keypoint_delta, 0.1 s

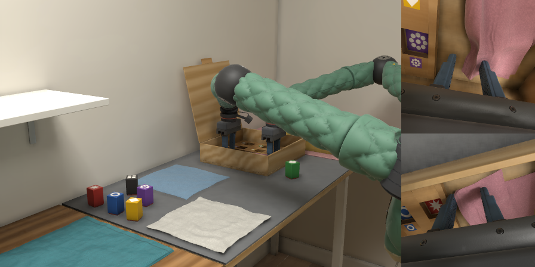R 274 533 1702, 0 100 0, -61 0 -79, 40. L 108 533 1806, 0 100 0, -60 0 -80, 40. Base. Camera 564, 0 25 97, 100 1 0

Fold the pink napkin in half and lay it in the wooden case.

R499484500 L499484498 B500500500
